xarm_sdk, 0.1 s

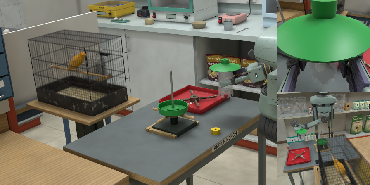R 644 -321 138, 84 44 -31, 47 -88 0, 54. Base. Camera -331 1054 701, 69 -65 -33, -71 -70 -9
arm.set_servo_cartesian([643.6, -320.7, 138.2, 179.3, -71.9, 28.6])
arm.set_gripper_position(384)
base.move(0.0, 0.0, 0.0)

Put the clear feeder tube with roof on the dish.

arm.set_servo_cartesian([647.3, -310.8, 154.2, 179.3, -71.9, 30.0])
arm.set_gripper_position(373)
base.move(-0.1, 0.0, 0.0)
